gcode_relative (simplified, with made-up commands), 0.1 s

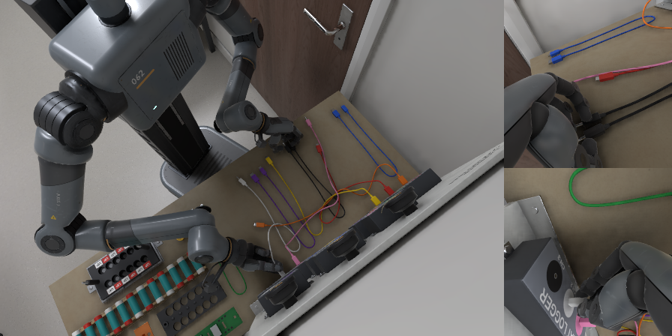R 583 -223 61, 93 33 -12, -15 7 -99, 0, tips 15 39 123, 24 55 126, 6 42 121, -14 43 56. L 405 111 6, 30 -17 -94, -42 -91 3, 11, tips 17 -27 107, 26 -65 108, 6 -44 75, -13 -40 66. Base. Camera 586 -229 911, -25 23 -94, 82 56 -8

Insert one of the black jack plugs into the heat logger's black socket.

T1 G91 G1 X-1.1 Y1.2 Z-0.7
T2 G91 G1 X0.0 Y0.0 Z0.0 A0.0 B0.0 C0.0 S13.1
T2 M100 (index) -0.1 -1.1 0.0
